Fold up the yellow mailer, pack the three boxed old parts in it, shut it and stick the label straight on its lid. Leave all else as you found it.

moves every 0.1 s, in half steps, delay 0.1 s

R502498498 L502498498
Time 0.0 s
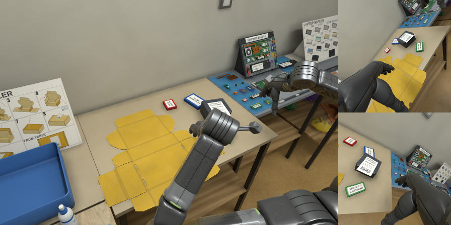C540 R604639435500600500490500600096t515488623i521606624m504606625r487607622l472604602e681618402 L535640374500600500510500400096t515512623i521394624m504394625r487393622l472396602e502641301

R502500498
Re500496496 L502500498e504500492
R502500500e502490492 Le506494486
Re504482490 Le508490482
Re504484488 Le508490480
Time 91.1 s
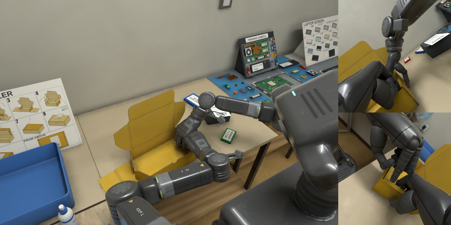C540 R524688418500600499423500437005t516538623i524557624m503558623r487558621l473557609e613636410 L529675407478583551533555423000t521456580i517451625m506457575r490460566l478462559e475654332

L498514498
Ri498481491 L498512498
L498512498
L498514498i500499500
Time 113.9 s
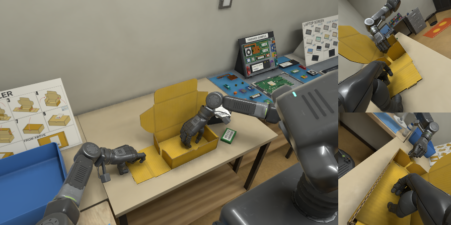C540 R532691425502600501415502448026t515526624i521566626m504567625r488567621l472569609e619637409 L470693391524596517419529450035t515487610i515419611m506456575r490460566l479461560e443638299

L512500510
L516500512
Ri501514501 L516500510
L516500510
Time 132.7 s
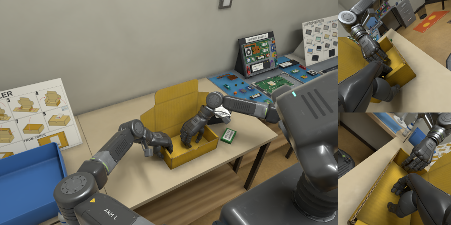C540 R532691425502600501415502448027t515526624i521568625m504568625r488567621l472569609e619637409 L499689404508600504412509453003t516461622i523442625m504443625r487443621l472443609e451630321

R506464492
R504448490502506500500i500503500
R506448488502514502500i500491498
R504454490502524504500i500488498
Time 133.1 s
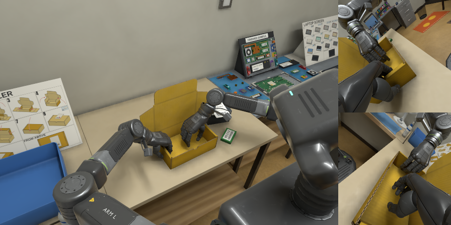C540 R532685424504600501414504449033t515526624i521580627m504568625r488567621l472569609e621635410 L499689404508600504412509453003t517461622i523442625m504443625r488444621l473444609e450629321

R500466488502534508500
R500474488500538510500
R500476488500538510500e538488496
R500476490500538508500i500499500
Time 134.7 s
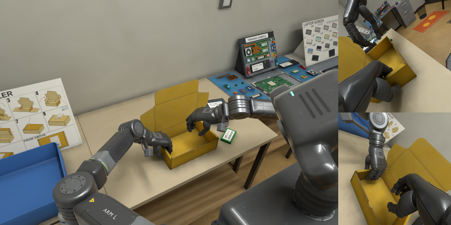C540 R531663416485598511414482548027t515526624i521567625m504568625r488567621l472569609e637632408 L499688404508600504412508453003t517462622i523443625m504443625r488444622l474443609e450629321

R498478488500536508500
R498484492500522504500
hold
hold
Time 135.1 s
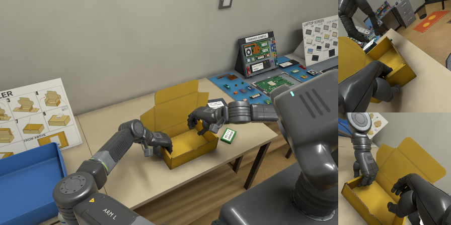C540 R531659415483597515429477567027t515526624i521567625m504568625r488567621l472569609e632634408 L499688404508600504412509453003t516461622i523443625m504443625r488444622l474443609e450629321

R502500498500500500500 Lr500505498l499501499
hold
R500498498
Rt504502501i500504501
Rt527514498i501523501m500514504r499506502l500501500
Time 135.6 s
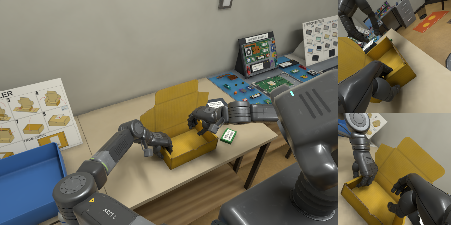C540 R531659415483597515429477567027t515526624i521567625m504568625r488567621l472569609e633634408 L499689404508600504412508453003t516461622i523443625m504443625r487444622l473443609e450629321

Rt546533486i503552491m500540503r498518503l497510500
Rt547551469i504560480m500569489r497547497l492526495
Rt523559457i505552472m501564480r496561484l490540486
Rt497550460i503529478m501546475r497556475l491541479
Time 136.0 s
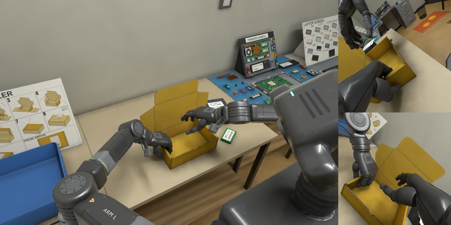C540 R531659415483597515429477567043t569573598i525630610m504632620r485611621l465594605e632634408 L499689404508600504412508453003t516461622i523443625m504443625r487444622l473443609e450629321

Rt487531476r498532479l495528481
Rt495511491i499500500m500506494
Rt497495504i493477519m499479514r500494504l500502498
Rt494479513i490445530m499431519r502451520l501484511
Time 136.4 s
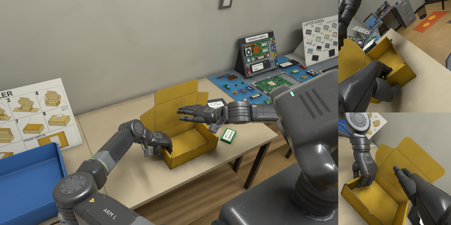C540 R531659415483597515429477567026t560601576i525637604m504647609r483641601l461621587e632634408 L499689404508600504412508453003t516461622i523443625m504443625r487444622l473443609e450629321

Rt483465513i493418523m501401487r506409501l509441514
Rt471456504i497428508m502417459r507410463l516421484
Rt471462495i500456498m503459455r505445451l514438463
Rt478474493i501483496l510474463 Lt502471486i497521490m501507497r501506497l499500500
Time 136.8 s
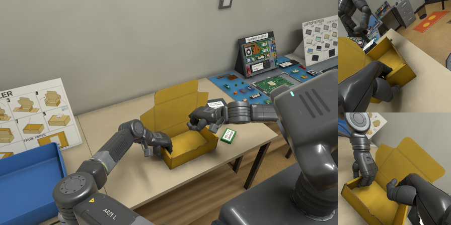C540 R531659415483597515429477567000t533558586i517553626m506545585r490541581l474542580e632634408 L499689404508600504412508453003t516461622i523443625m504443625r487444622l473443609e450629321

Rt490488497i500496499m501498493l504496484
Rt496497498i500497499m500500495r500500494l501500494
R490502486504500504500t498498498i500498500r500501495l501500495 Lt502477489i499517492m501505497r501504498l501501500
R468506466510500510500m500500497e470516502 Lt501481492i499515494m501504498
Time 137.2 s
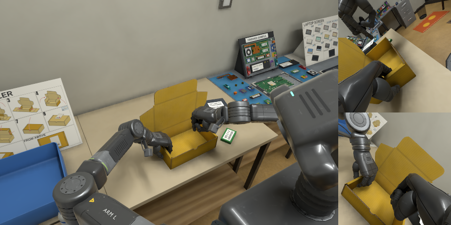C540 R530659414482597516430476567000t523546582i517549625m506544576r490540568l478539561e632635408 L499688404508600504412508453003t516461622i521443625m504443625r488444621l472443609e450629321

R452510448516500514500 Lt501483493i499514494m500503498r501503499
R446512444518500516500 Lt500485494i498513494m500502499r500502499
R446516444516500516500 Lt500487495i498512495
R446522448516500516500 Lt500488496
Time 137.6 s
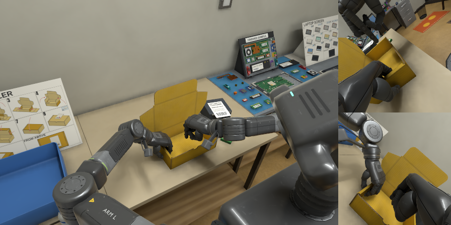C540 R521662405473593525432463564000t521544580i518546624m506543575r490540566l478539559e624640408 L499689404508600504412508453004t516462622i522442625m504443624r488444621l473444609e450629321

R448528452516502516500e444546480 Li499511496
R448538458516502516500 Lt501488496i500510497m500502500
R458540470514500514500 Li500509497
R476540484510498508500 Lt501489496r500502499
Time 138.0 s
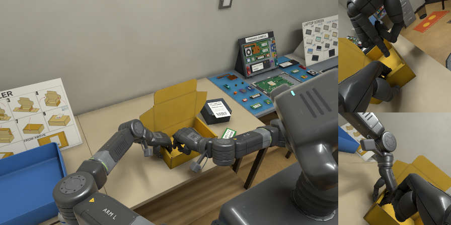C540 R508669396462585536438448559000t521544580i518546624m506543575r490540566l478539559e611652403 L499688404508600504412509453005t515462623i520442625m505442625r488444621l473444609e451629321

R492526494
R498512498
hold
L500500500
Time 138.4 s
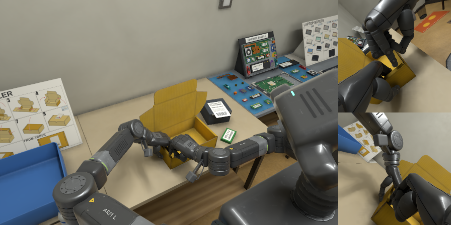C540 R507673395461584538439446557000t521544580i518546624m506543575r490540566l478539559e611655401 L499688404508600504412509453005t515462623i520442625m505443625r487444621l473444609e451629321

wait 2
R502502500
R504508500
R504514500
R504514500
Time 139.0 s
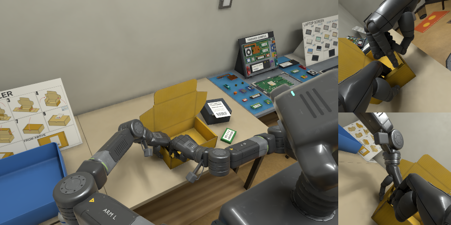C540 R507674396461584538439446557000t521544580i518546624m506543575r490540566l478539559e611655401 L499688404508600504412509453005t515462623i520442625m505443625r487444621l473444609e451629321

R504516500
R504520502i500502501 Lr501501500l499500500
R504526502
R504530504498502498500
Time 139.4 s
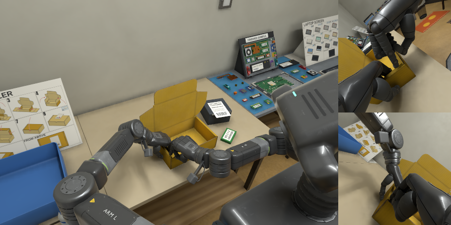C540 R508675395459583538439444557000t521544580i517549625m506543575r490540566l478539559e612656400 L499688404508600504412508453005t515462623i520442625m504442625r488443621l472443609e451629321

R502536506
R500538508i500498499
R500540508i500497499
R502542510i500497499
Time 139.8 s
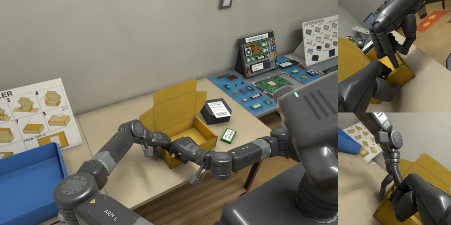C540 R508675395458582538440443556000t521544580i517551626m506543575r490540566l478539559e613657400 L499689403507600504412508453005t515462623i520442625m504442625r488443622l472443609e451629321

Ri500495499 Lt503490496l501501500
R500542512i500496499
R500542512i501494498
Ri501494498 Lt503489497i500511496m500504498
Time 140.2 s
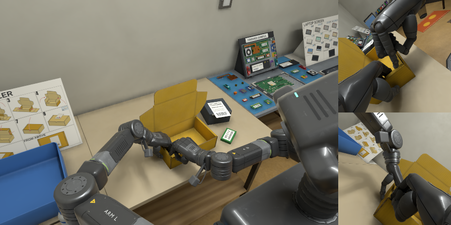C540 R508675395457582539441442556000t521544580i516552626m506543575r490540566l478539559e614657399 L499689404507600504412508453005t515462622i520442625m504442625r488443622l472444609e451630321

Ri501492497
Ri501490497
Ri502489496
R506524516496502490500i502488496 Lt505482493i500514494m500505498r500502499l500501500
R518494524i501491497 Lt505480492i500515494
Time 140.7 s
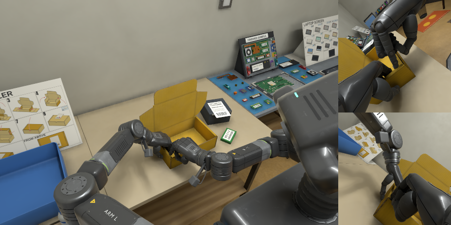C540 R508675395457582539441442556000t521544580i516553626m506543575r490540566l478539559e614658399 L499689404507600504412508453005t514462623i520442625m504443625r488443622l472444609e451630321

R536468538492498486500i502488496 Li500516494m500506498
R556438546490492484500i500499500e560426538
R564440546488488480500i499503501e572412538 L492498490
R554448538486486480500 L474498476502502500500
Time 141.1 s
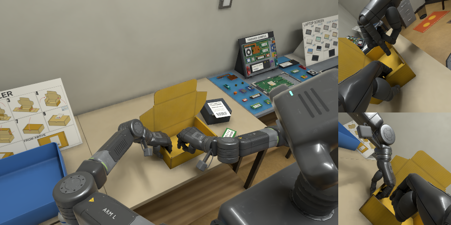C540 R519668404466589531432454557000t521544580i518545623m506543575r490540566l478539559e625645406 L498689404508600504412508453004t516462623i522442626m504443626r488444621l472444609e450629320

R540454532486484480500i500502501 L460500466
R536460530486484478500 L452500462500502500500i497517493l500502500
R536468530486486478500i500502501 L454500462
R536476532484486480500 L454500464500502500500
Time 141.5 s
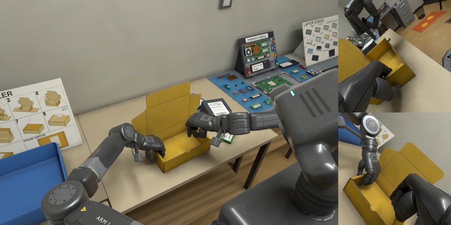C540 R526661410475595521421468553000t521544580i518547624m506543575r490540566l478539559e632634408 L491688397508600504412509454004t516461623i521442626m504443626r488444621l472445609e447630314

R536484534484486480500 L454500464500504500500
R536490538486486480500 L454500464i501517493l500501499e484494466
R522494524488488484500 L456500464e484492466
R496498500492492490500 L454500464500502500500e484492466
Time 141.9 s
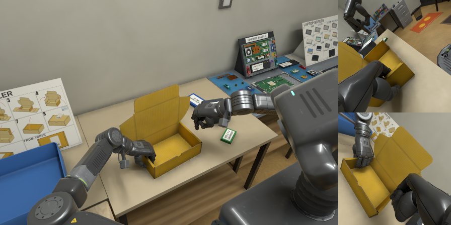C540 R534658417488599508413486547000t521544580i518547624m506543575r490540566l478539559e639624409 L480688389508600504411509456004t516461623i520442626m504443625r488445621l472447609e442629305

R484500484496496494500 L464500470e490500474
L480500484
hold
R502500498
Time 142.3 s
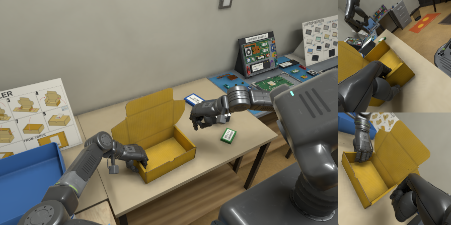C540 R532658415491599506411489545000t521544580i518547624m506543575r490540566l478539559e636623410 L475689386508600504410509456004t517461623i521442626m504443625r488445621l472446609e441629301

hold
R500500498 B501500500
B509500500
Lt501481492r500501500l501500500 B522500500
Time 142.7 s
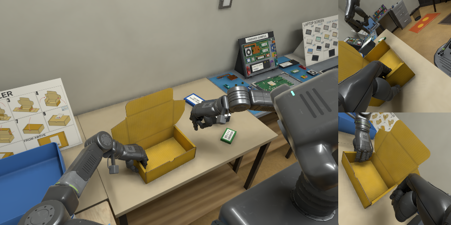C540 R531658416491599506412489545000t521544580i518547624m506543575r490540566l478539559e635624411 L475688386508600504410509456004t517461623i521442626m504443625r488445621l472446609e440629302

L498500504 B535500500
B544500500
B545500501
B538500501
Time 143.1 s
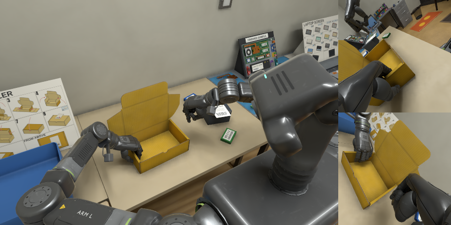C540 R524658429491599506411489545000t521544580i518547624m506543575r490540566l478539559e629624422 L467689400508600504410509456004t516461623i521442626m504443626r488445621l473446609e434629313

B526500500
Lr500502499l499500500
hold
hold
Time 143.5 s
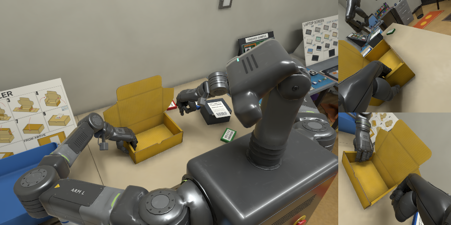C540 R519658437491599506411489545000t521544580i518547624m506543575r490540566l478539559e623623432 L463688408508600504410509456004t516461623i521442626m504443625r488445621l472446609e428628322

hold
hold
hold
hold
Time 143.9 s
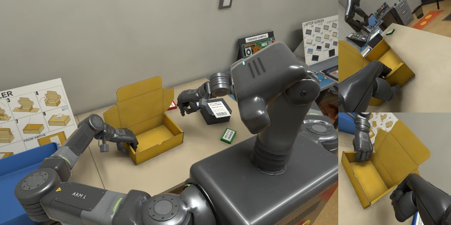C540 R519658437491599506411489545000t521544580i518547624m506543575r490540566l478539559e623624431 L463689407508600504411509456004t516461623i521442626m504443625r488445621l472446609e428629323

hold
hold
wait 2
Rt500500502i499504501
Rt499498517i498518504m499501511r500499505l500500501
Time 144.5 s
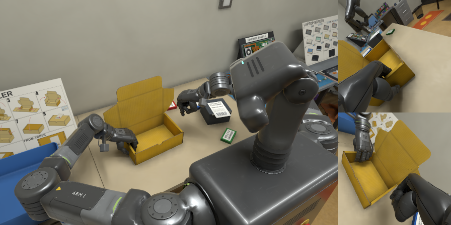C540 R519658437491599506411489545000t521544580i518547624m506543575r490540566l478539559e623624432 L463688407508600504410509456004t516461623i521442626m504443625r488445621l472446609e428629323

Rt497482538i498536504m498512532r499501524l500497514
Rt495454541i501549501m498541547r497527550l498510539
Rt495449527i502541497m498555539r496554550l494542547
Rt497460508i503523497m499546519r498564530l493563530
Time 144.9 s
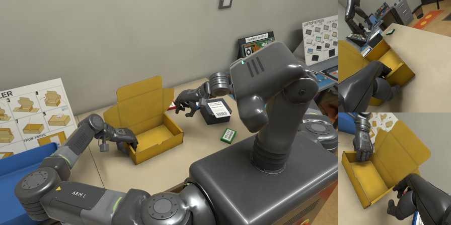C540 R519658437491599506411489545062t516507625i517592628m504576622r488561615l476547598e623624432 L463688407508600504410509456004t516461623i521442626m504443625r488445621l472446609e428629323

Rt499481498i504514496m500525503r500538508l495555506
Rt500493498m500513499r501517498l500526496
Rt500497499r500508499l501509496
Rm500505500r500507499l501504498
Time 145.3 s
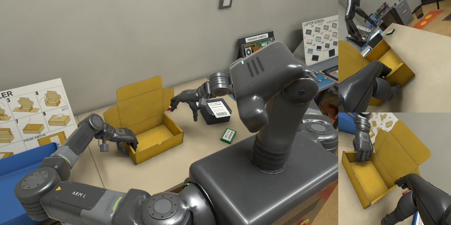C540 R519658437491599506411489545096t515489623i521601626m504603625r488601622l472600605e623624432 L463688407508600504410509456004t516461623i521442626m504443625r488445621l472446609e428629323

Rl500505498 Lt500482493i499518492m501506497r500501500l501501500
hold
hold
L500498500
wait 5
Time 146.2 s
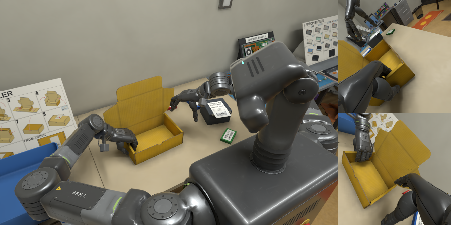C540 R519658437491599506411489545096t515488623i521601626m504606625r487607622l473603603e623624432 L463688407508600504410509456004t515462623i519443625m505444625r487445621l472446609e428629323

Lt501481492m500505497r500502499l499500500
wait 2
Ll501501500
hold
R502498496 L502498496 B501499501
R502498492500502500500 B502497503
R504498490 L500498494500502500500 B504494505
R504498486500502500500 L500498492500504500500 B505491507
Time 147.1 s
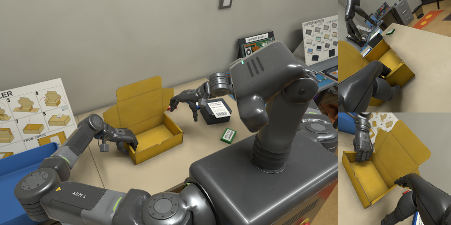C540 R519658436491599506411489545096t515488623i521601626m504606625r487607622l473603603e623624433 L463688407508600504411509456004t515462623i519443625m505444625r487445621l472447609e429629323

R506498484500504500500 L500498490500504500500 B506490508
R506500480500504500500 L502498490500504500500t502481492l499500500 B507489509
R506498478500504500500 L502498486500504500500 B508488510
R504498478500504500500 L502498486500504500500 B507488511
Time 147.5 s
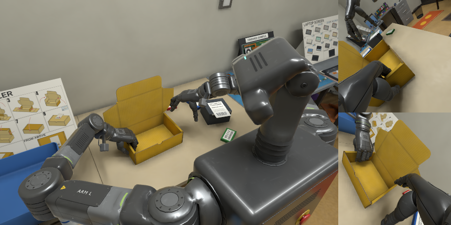C540 R519658437491599506411489545096t515488623i521601626m504606625r487607622l473603603e622624440 L463688407508600504410509456004t515462623i519443625m505444625r487445621l471447609e431629323

R504498480500504500500 L502498488500504500500 B507488510
R504498478500504500500 L502498488500504500500m500505498l501501500 B507489509
R506498482500504500500 L500498490500504500500 B506491508
R504498486 L500498492 B504493506
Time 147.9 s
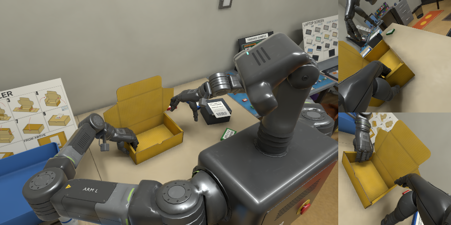C540 R519658437491599506411489545096t515488623i521601626m504606625r487607622l473603603e620624446 L463688408508600504410508456004t515462623i519443625m505444625r487445621l472447609e433629323

R502498488500502500500 L500498492 B503495504
B502497502
hold
hold
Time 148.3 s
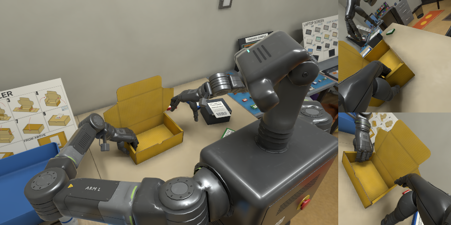C540 R519658437491599506412489545096t515488623i521602626m504606625r487607622l473603603e620625449 L463688408508600504411509456004t515462623i519443625m504444625r487445621l472447609e434629323

hold
hold
Lr500501500l499499500
hold
hold
Lt501481492l501501500
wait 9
Lm500504498r501502499l499500500
hold
hold
Li501517493l502500500
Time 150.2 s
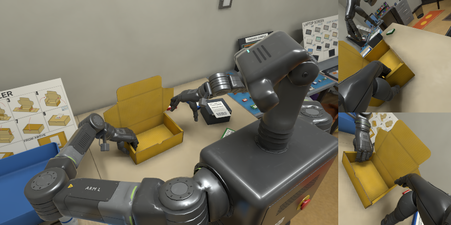C540 R519658437491599506412489545096t515488623i521602625m504606625r487607622l473603603e620625449 L463688408508600504411509456004t515462623i519442625m504443625r488445621l471447610e434629323

hold
hold
hold
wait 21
R518496526504486500500
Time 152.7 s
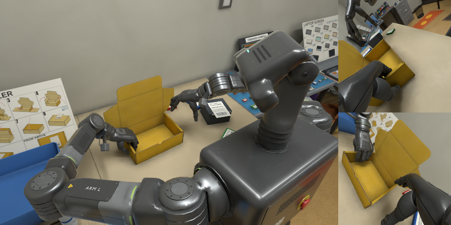C540 R519658437491599506412489545096t515488623i521602625m504606625r487607622l473603603e620625449 L463688408508600504411509456004t516462623i521442626m504444625r488445621l473446610e434629323

R532496554510470498500
R538502572512464498500 L502498498
R532508574512462498500
R528512576512462500500
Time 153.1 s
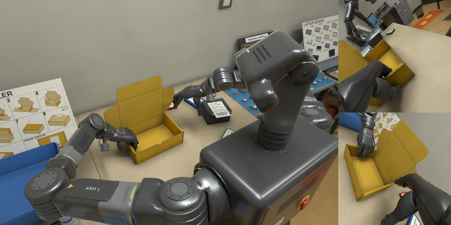C540 R524658446491599510405489530096t515488623i521602625m504606625r487607622l473603603e629623447 L463688408508600504411509456004t516462623i521442626m504444625r488445621l473446610e434629323

R526516576512462500500
R526518574512464498500
R524520574512464498500
R522520574512462498500
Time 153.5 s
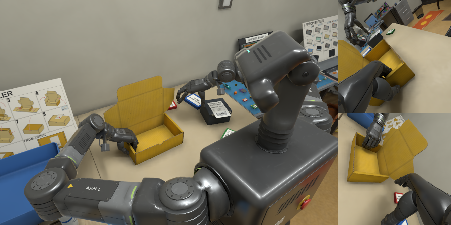C540 R529662462489598514401488503096t515488623i521603625m504606625r487607622l473603603e635622445 L463688408508600504411509456004t516462623i521442626m504444625r488445621l473446610e434629323

R522520574514462498500
R522522572514462498500
R522524572512462498500
R520524574512462498500
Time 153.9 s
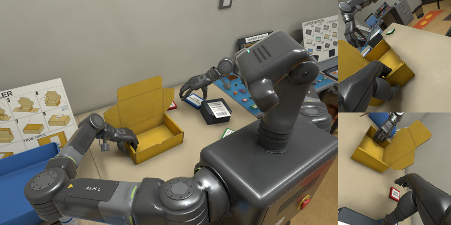C540 R534667480485597520404491472096t515488623i521603625m504606625r487607622l473603603e631626446 L463688408508600504411509456004t516462623i521443626m504444625r488445621l473446610e434629323

R522526572514462498500
R522528572514464498500
R520532572514464498500
R518538566514462498500 Lt501481492i499516493m499503499r500501500
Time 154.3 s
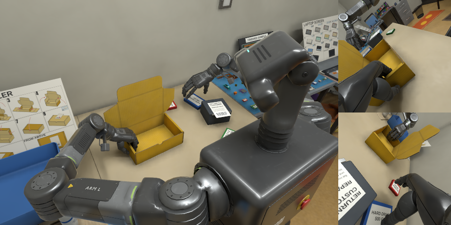C540 R538672494481596522413494450096t515488623i521603625m504606625r487607622l473603603e624628447 L463688408508600504411509456004t516462623i521443626m504444625r488445621l473446610e434629323

R516540558512464498500
R510526534508478498500
R506510512
hold
